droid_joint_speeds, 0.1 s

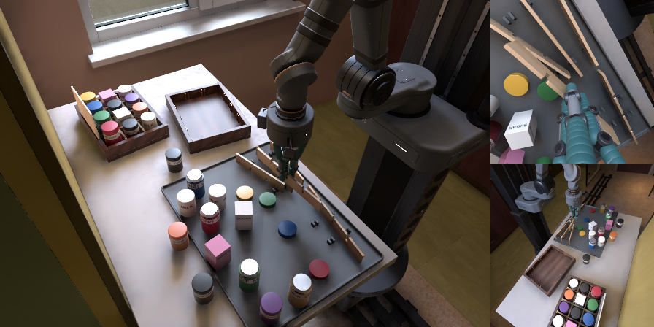R joints 3 -2 8 143 -9 37 73, 417 -13 93, -6 0 -100, -99 -10 6, 11. Torso joints 718. Camera 853 464 779, -38 -58 -72, -84 53 2

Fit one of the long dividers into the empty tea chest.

[0.50, 0.16, 0.16, -0.28, -0.22, 0.26, -0.45, 1.00, 0.000]
